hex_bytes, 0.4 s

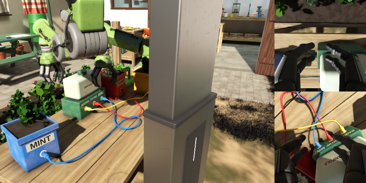R -166 380 1023, -1 100 0, -87 -1 -50, 70, tips 19 -43 147, 18 43 146, -18 43 147, -18 -43 147. L -422 362 1014, 2 100 -1, 44 0 90, 27, tips 18 22 146, 18 -22 147, -18 -21 146, -18 22 147. Base. Camera 542, 0 38 92, 100 1 0

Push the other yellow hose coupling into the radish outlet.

64263259F81E7B2E2F70F8008008008008008008008008008008008006D26463E07FF8387F3C87800800800800800800800800800800800800800800800
